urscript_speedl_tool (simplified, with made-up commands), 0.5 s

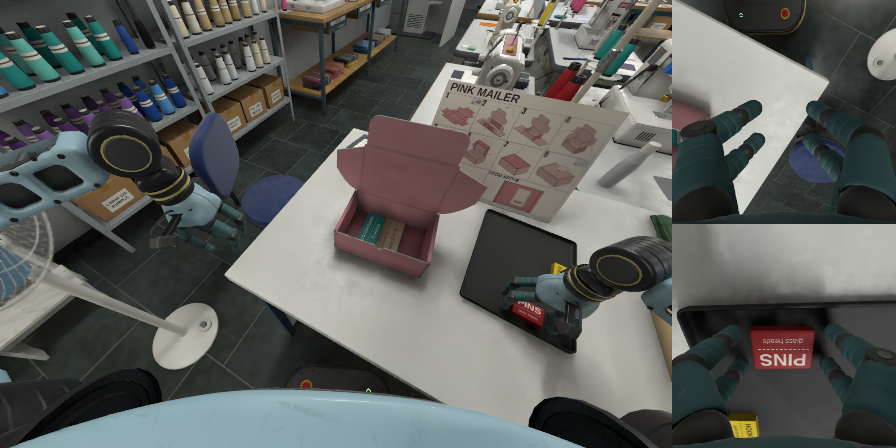R 428 511 147, 0 100 -1, -83 0 56, 74, tips 19 -45 131, 19 45 131, -19 45 131, -19 -45 131. L -224 381 248, 17 98 -1, -98 17 6, 40, tips 19 28 131, 19 -28 131, -19 -27 131, -19 28 131. Base. Head 3 53. Camera 1332, 0 80 60, 100 0 0

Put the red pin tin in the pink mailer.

right: speedl(in_tool([0.000, -0.002, 0.001, 0.00, 0.00, 0.00]), a=5)
right: rq_move(88)
right: set_thumb([0.000, 0.004, 0.000])
right: set_index([0.000, -0.005, 0.000])
right: set_middle([0.000, -0.005, 0.000])
right: set_ring([0.000, 0.004, 0.000])
left: speedl(in_tool([0.000, 0.000, 0.000, 0.00, 0.00, 0.00]), a=5)
left: rq_move(163)
left: set_thumb([0.000, 0.000, 0.000])
left: set_index([0.000, 0.000, 0.000])
left: set_middle([0.000, 0.000, 0.000])
left: set_ring([0.000, 0.000, 0.000])
set_base([0.000, 0.000, 0.000])
set_head([0.00, 0.00])
